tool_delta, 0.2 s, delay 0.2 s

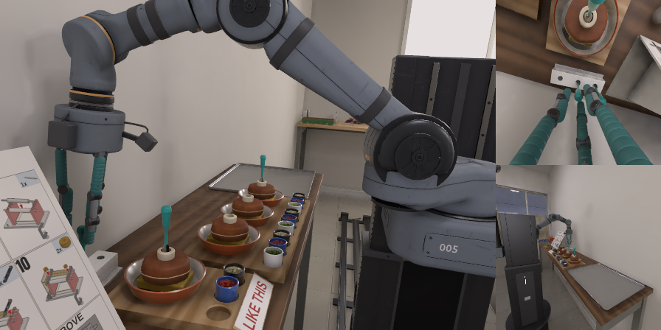R -256 251 565, -10 99 -3, 73 5 -68, 32. Base. Camera 359, 1 22 98, 100 -5 0

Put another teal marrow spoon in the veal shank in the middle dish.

R501500501500500500487
